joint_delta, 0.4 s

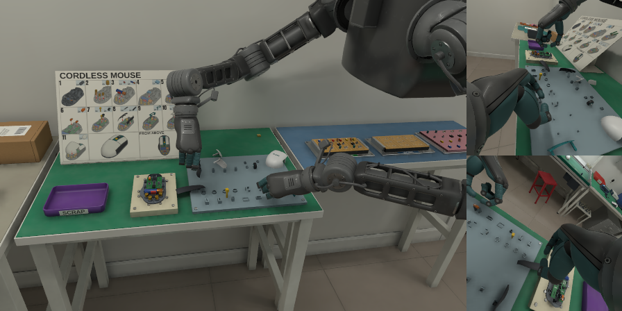R joints 49 19 -60 82 66 -75 -41, 521 -12 94, 1 -19 -98, 1 98 -19, 3, tips 17 34 106, 18 60 108, 6 44 74, -10 40 66. L joints -31 30 -26 128 15 -33 53, 303 47 43, 1 -70 -71, -100 -4 3, 5, tips 17 -33 106, 18 -61 108, 7 -43 74, -10 -40 66. Torso joints 423. Base. Camera 586 783 587, -19 -84 -50, -98 19 5

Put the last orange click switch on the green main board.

R509489499476536477436508t500495500i499505500m500500500r500500500 L499503505519502484504501t500500501i500500500m500500500r500500500 B500500500
